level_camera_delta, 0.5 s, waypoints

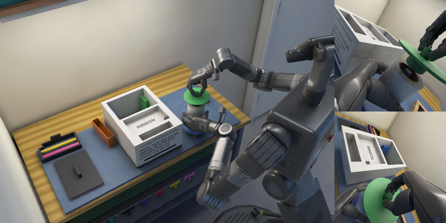R 126 969 1164, 1 100 0, -97 1 25, 14, tips 15 32 124, 24 60 126, 7 61 125, -10 43 56, -22 42 51. L 124 1095 1160, -12 31 94, 99 0 12, 96, tips 15 12 123, 21 -106 124, 4 -106 125, -13 -107 122, -28 -104 102. Base. Camera 1222, -1 68 73, 100 1 0

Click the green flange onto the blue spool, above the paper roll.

R500509499501500502487t502519493i499491496m499490496r500500500l500500500 L500500500 B500500500
